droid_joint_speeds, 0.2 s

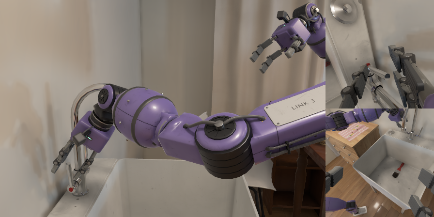R joints 66 55 -12 114 -71 83 1, 482 -31 1266, 1 80 -60, 92 -25 -31, 128. L joints 53 60 -15 65 -142 70 139, 719 576 998, 48 34 -81, 54 61 58, 48. Torso joints 505. Camera -63 890 1369, 74 -62 -25, -64 -76 -1

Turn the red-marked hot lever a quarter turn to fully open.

[0.00, 0.00, 0.00, 0.00, 0.00, 0.00, 0.00, 0.00, 0.10, -0.10, -0.06, -0.29, -0.08, -0.16, -0.05, 0.63, 0.000]
